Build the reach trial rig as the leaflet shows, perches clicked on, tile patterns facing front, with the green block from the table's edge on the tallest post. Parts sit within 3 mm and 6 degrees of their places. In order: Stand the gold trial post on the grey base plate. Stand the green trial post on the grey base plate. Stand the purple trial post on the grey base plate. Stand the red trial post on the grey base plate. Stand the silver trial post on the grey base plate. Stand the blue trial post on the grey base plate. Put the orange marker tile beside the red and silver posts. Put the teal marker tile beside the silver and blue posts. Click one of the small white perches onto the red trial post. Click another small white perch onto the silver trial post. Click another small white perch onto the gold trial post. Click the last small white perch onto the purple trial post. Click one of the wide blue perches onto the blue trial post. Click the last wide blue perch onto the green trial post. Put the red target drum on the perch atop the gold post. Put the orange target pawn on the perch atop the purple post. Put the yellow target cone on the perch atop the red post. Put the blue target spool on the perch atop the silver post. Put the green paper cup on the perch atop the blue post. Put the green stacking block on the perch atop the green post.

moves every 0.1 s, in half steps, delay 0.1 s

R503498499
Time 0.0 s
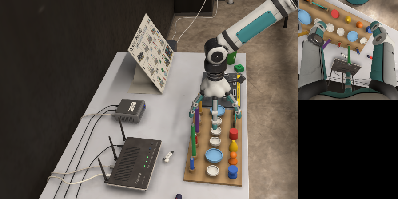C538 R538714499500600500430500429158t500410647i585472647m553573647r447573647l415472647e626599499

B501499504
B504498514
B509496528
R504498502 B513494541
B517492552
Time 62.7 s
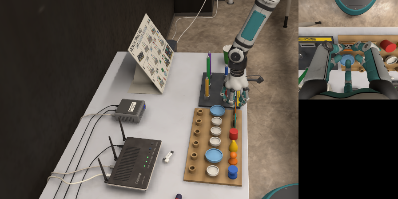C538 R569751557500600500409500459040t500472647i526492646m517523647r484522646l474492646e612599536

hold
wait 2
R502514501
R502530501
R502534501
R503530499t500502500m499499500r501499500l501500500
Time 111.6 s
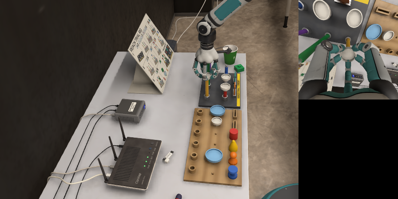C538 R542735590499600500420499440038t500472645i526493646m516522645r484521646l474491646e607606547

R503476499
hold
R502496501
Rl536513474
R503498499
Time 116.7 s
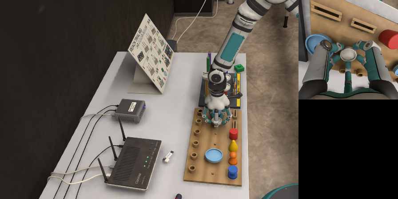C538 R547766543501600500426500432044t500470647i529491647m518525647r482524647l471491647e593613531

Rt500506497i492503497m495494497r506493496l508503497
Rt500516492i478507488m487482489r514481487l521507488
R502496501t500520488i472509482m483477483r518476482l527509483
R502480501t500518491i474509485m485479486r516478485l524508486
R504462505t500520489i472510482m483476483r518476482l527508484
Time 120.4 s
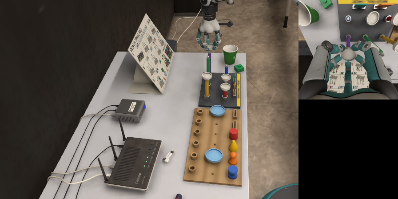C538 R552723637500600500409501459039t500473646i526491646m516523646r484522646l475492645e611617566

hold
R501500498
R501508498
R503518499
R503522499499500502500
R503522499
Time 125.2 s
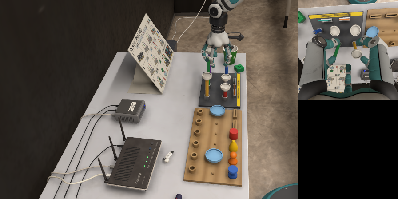C538 R556722591500600501406500465077t500453646i544486647m527537647r473537647l456485647e620596541

R503548413
R499560422499504502500
R494568431
R490576442500502500500
R487582452500502500500
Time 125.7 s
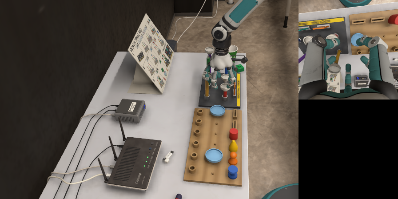C538 R554740568500600501405500468077t500453646i544486647m527537647r473537647l456485647e612599537

R486584463
R486580472
R492562482
R498542492499500502500
R503520499
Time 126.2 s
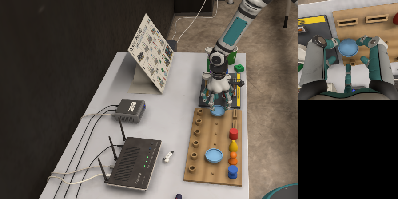C538 R551759561500600500405500468077t500453646i544486647m527537647r473537647l456485647e599610539

hold
R502498501
hold
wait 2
R504498502
hold
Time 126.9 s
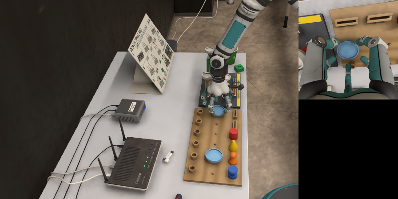C538 R551760561500600500405500468077t500453646i544486647m527537647r473537647l456485647e599610540

hold
hold
R502510501
R502520501
R501522503
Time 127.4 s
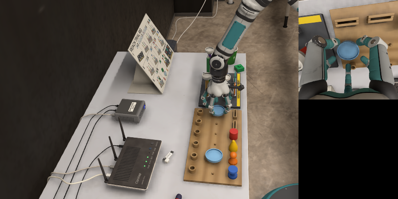C538 R551763562500600500405500468077t500453646i544486647m527537647r473537647l456485647e597612541

R501520503t500501500i498501500m499499500r501498500l502501500
R502512501t500505500i495502500m497496500r503496500l505502500
R503504499t500504500r503496500
R503500499t500504500i495502500m497496500r503496500l505502500
Rt500504500i495501500m497496500r503496500l505501500
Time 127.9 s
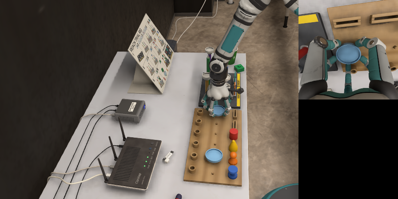C538 R551766562500600500405500468068t500457646i540487647m524534647r475534647l461487647e596614541

Rt500504500m500499500l504501500
Rt500499500i498501499m499499499r501499499l501500499
R502496501t500510497i483506494m490486494r510486494l516505494
R502480501t500521491i469510485m481474486r519474485l530510486
R504460502t500529487i460513477m476467479r524467478l539513478
R512434507r524468479l538513479
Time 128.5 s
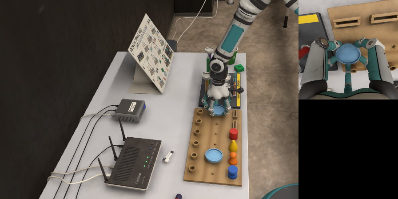C538 R551762562500600500405500468062t500461645i537487646m522532646r477531646l464488646e598611540

R525418513500502500500
R540414526500510500500t500526488i462514479m478468480r523469480l537513480
R554422543498516499500l536512480
R556438564498520499500
R551456582501520498500
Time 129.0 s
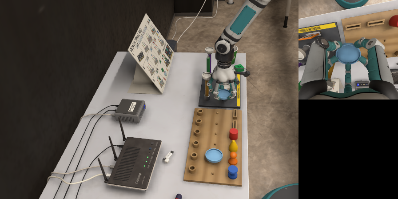C538 R560742569499600500403499477061t500461645i537488646m522532646r477531646l464488646e615598539

R544472592501518498500
R537484600500518500500
R534490602500516500500
R531492603501514498500m479468481r523470481
R531492603503514499500
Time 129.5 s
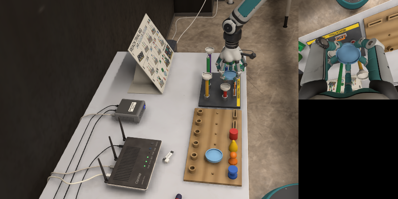C538 R571737595499600499400499493061t500461645i537488646m522532646r477531646l464488646e621599550

R529492602503516499500
R524494604502516501500
R518500603500516500500
R504514590500518500500
R489526571503518499500
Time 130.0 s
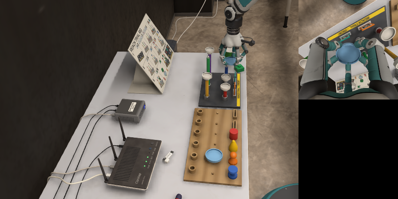C538 R577737626500600499401500510061t500462645i537488646m523532646r477531646l464488646e621608564

R482534542
R483532518502504501500
R491518504
hold
hold
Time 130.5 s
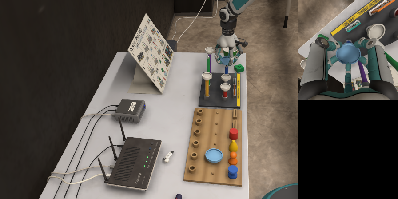C538 R573744633500600500401500515061t500462645i537488646m523532646r477531646l464488646e618615569

hold
hold
hold
R502498496
R500498496
Ri463515480m480467481
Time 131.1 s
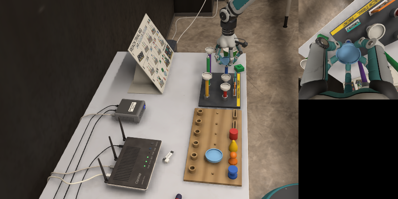C538 R573744632499600500401499515061t500462645i537488646m523532646r477531646l464488646e618614569

hold
hold
R503508499
R503518499
R503522499
R502522496
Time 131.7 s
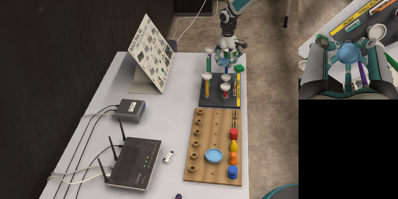C538 R573746633500600500401499515061t500462645i537488646m523532646r478531646l464488646e617616570

R502522496
R502522496i462515479
R504524497t500526488i461513478m477468479r523468479l537512479
hold
hold
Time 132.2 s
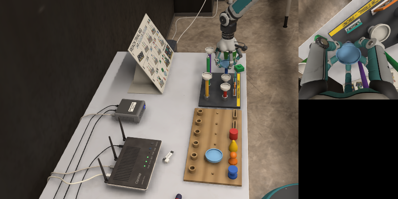C538 R573748633499600501401499515061t500462645i537488646m523532645r478531646l464489645e617617571

R502522496
R502520496
R502510496
R502500496
R502490496t500527488m477467479r524467478
R502482496
R501484498500500500500
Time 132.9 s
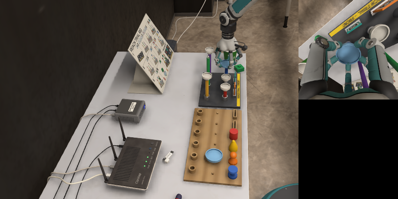C538 R573747632500600500401500515061t500462645i537487646m523532646r477531646l464488645e617616570

R503492499
hold
hold
R502504496
R502510496t500521492i469510486m482474486r519474486l530510486
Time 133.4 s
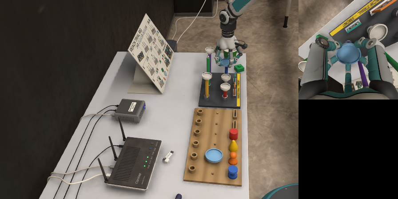C538 R573746633500600500401500515061t500462645i537487646m523532646r477531646l464488645e617616570

R501510498t500507498i489504497m493490497r507491497l511504497
Rt500499500i500501500m500500501r500500501l500500501
Ri500500499m500501500r500501500l500500499
Ri500500499r500500499l500500499
Rt500500499m500500499r500500499l500500499
Rt500498500i502499500m501501500r499501500l498499500
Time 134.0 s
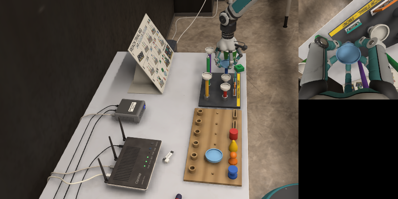C538 R573748632500600500401500515066t500459645i539487646m524534646r476533646l461488646e617617571

Rt500494500i505498500m503504500r497504500l495498500
Rt500493501i506498501m504504500r496505500l494498501
Rt500496501i504499501m503503500r497504500
hold
R504486497
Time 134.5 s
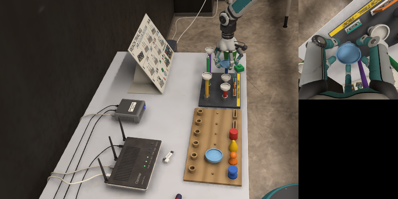C538 R573748632500600500401500515078t500453646i545485647m528538646r472538646l455485647e617617571

R507472495i499501500
R522464485500496500500
R533466468500492500500r500499500
R530472441500488500500
R518480416500486500500
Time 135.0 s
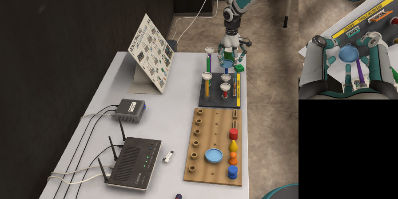C538 R579740623500600500400500508078t500453646i544486647m528538646r472538646l455485647e621608564

R500488402500488500500
R486494399500490500500
R477500399498492499500
R474504400498494499500
R471504402500494500500
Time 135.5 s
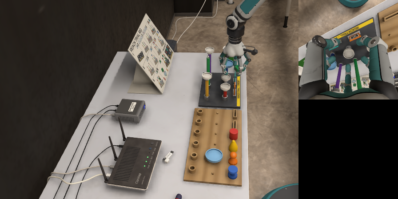C538 R574740598500600500400500501078t500453646i544486647m528538646r472537646l455485647e621600551

R469504402500494500500
R466504402497492501500
R468506403497492501500
R467506405499494502500
R465506404499494502500
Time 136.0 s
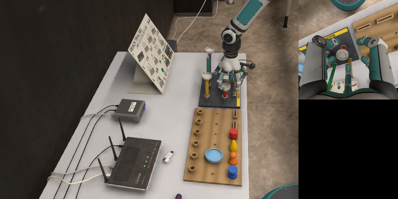C538 R565741572500600501400500494078t500453646i544486647m528538646r472537646l455485647e616597539

R465506404500494500500
R465506404498494499500
R467508405497492501500
R467508405499492502500
R467506405499492502500
